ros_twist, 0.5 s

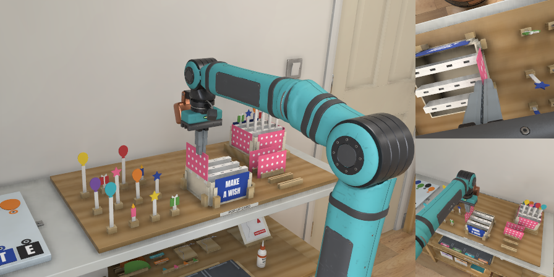R 530 -196 177, -1 0 -100, 40 92 0, 1. Base. Camera -136 785 654, 51 -78 -35, -83 -56 4

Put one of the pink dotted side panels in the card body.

twist: {linear: {x: -0.002, y: -0.004, z: -0.007}, angular: {x: 0.00, y: 0.00, z: 0.00}}
gripper: {position: 0.000}
cmd_vel: {linear: {x: 0.000, y: 0.000}, angular: {z: 0.000}}
